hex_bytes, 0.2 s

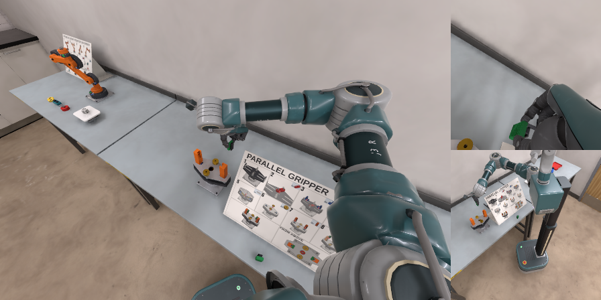R 19 463 431, -1 100 0, 66 1 75, 10, tips 15 28 124, 15 61 125, 7 45 62, -10 43 56, -22 41 51. Base. Camera 1515, 0 76 65, 100 0 0

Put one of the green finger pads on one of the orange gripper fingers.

7FD64780B7F47F46E8FFF800800800800800800800800800800800800800800800800800800
